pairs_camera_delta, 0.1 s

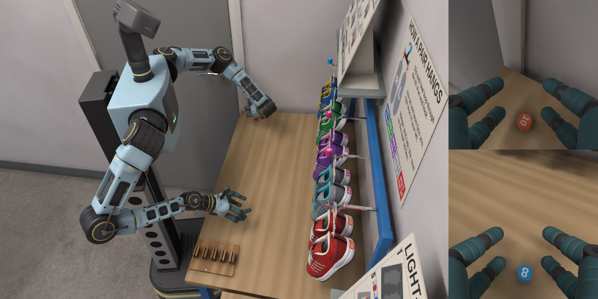R 72 219 1216, 86 19 48, 28 63 -73, 40, tips 19 -28 131, 19 28 131, -19 28 131, -19 -28 131. L 157 -208 1668, -17 -11 98, 95 -28 13, 40, tips 18 28 131, 19 -28 131, -19 -28 131, -19 28 131. Base. Camera 1835, -12 -73 -67

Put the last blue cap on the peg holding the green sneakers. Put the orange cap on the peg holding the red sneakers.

R: position x=+1 y=+14 z=+12 rotation rx=+0.1 ry=-0.1 rz=+0.0 grip=-7 thumb thumb_x=+0 thumb_y=+5 thumb_z=+0 index index_x=+0 index_y=-6 index_z=+0 middle middle_x=+0 middle_y=-5 middle_z=+0 ring ring_x=+0 ring_y=+5 ring_z=+0 | L: position x=+5 y=+13 z=+9 rotation rx=-0.1 ry=+0.1 rz=+0.0 grip=-7 thumb thumb_x=+0 thumb_y=-5 thumb_z=+0 index index_x=+0 index_y=+5 index_z=+0 middle middle_x=+0 middle_y=+5 middle_z=+0 ring ring_x=+0 ring_y=-5 ring_z=+0 | base forward=+0 left=+0 turn_left=+0.0
